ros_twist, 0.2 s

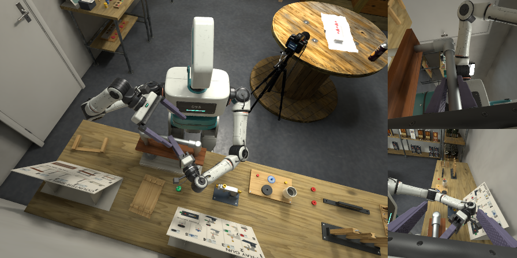R 366 -84 506, 28 77 -57, 94 -34 0, 128. L 314 -118 313, -82 -57 1, 1 0 100, 26. Base. Camera 752 -31 1194, -50 2 -87, -3 100 5

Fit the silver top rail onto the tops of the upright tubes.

right_twist: {linear: {x: 0.000, y: 0.000, z: 0.000}, angular: {x: 0.00, y: 0.00, z: 0.00}}
right_gripper: {position: 0.128}
left_twist: {linear: {x: 0.000, y: 0.000, z: 0.000}, angular: {x: 0.00, y: 0.00, z: 0.00}}
left_gripper: {position: 0.065}
cmd_vel: {linear: {x: 0.000, y: 0.000}, angular: {z: 0.00}}
